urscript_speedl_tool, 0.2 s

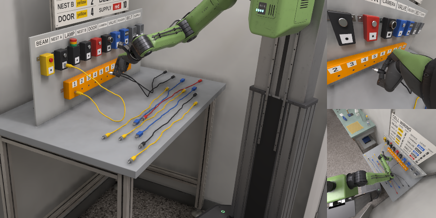R -175 547 1588, -43 90 -2, -21 -7 98, 1, tips 17 36 105, 18 58 107, 7 45 62, -10 43 56. Base. Camera 676, 2 40 92, 100 -6 0

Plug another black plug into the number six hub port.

speedl(in_tool([-0.071, 0.101, 0.043, -0.45, -0.12, 0.87]), a=5)
rq_move(255)
set_thumb([-0.003, -0.019, 0.013])
set_index([-0.008, 0.019, 0.014])
set_middle([0.000, 0.004, -0.005])
set_ring([0.000, 0.000, 0.000])
set_base([0.000, 0.000, 0.00])
